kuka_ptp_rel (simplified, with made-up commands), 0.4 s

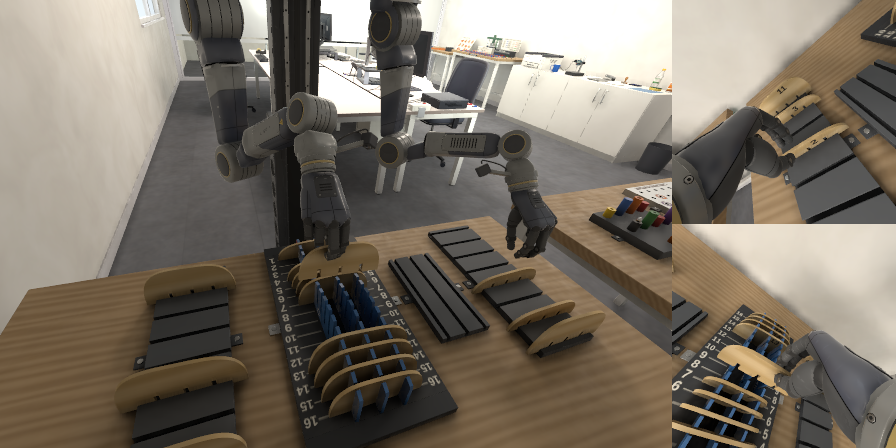R joints -16 16 -11 105 -16 -86 27, 484 -65 163, 4 -1 -100, 100 -5 4, 1, tips 15 38 124, 24 54 125, 6 54 125, -10 42 56, -22 42 51. L joints 24 18 12 86 21 -71 -40, 508 388 87, 7 0 -100, -100 3 -7, 14, tips 15 -32 124, 24 -61 126, 7 -62 125, -10 -40 66, -22 -39 60. Torso joints 688. Base. Camera 877 -217 517, -76 30 -58, 33 94 6

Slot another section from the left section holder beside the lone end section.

R: PTP_REL {A1 -0.24, A2 -0.98, A3 -0.26, A4 -1.08, A5 -0.47, A6 1.82, A7 0.96}
R: GRIP(0.5)
L: PTP_REL {A1 1.35, A2 1.70, A3 0.61, A4 -2.73, A5 0.67, A6 0.01, A7 -2.18}
L: GRIP(14.4)
